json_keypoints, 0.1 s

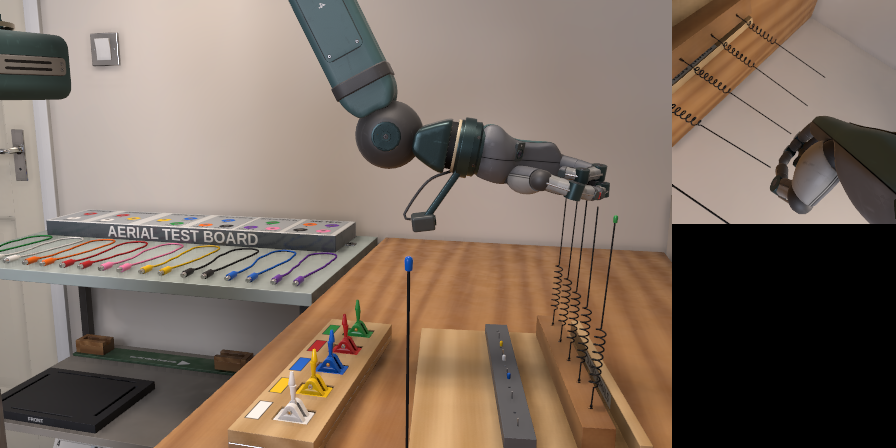R 202 -740 241, -40 -89 -21, 91 -41 0, 0, tips 18 37 106, 19 52 108, 7 43 71. Base. Camera -522 -756 342, 90 40 -19, 40 -92 -1
{"arm": {"points": [250.6, -633.4, 266.7, 193.1, -736.1, 241.2, 211.4, -744.3, 241.3], "thumb": [17.6, 37.4, 106.3], "index": [19.1, 51.7, 107.9], "middle": [6.5, 43.2, 71.4]}, "base": [0.0, 0.0, 0.000]}

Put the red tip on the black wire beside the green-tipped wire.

{"arm": {"points": [246.1, -633.7, 265.1, 188.1, -736.1, 239.6, 206.3, -744.4, 239.6], "thumb": [17.7, 38.4, 106.1], "index": [18.9, 51.6, 107.7], "middle": [6.5, 43.2, 71.8]}}
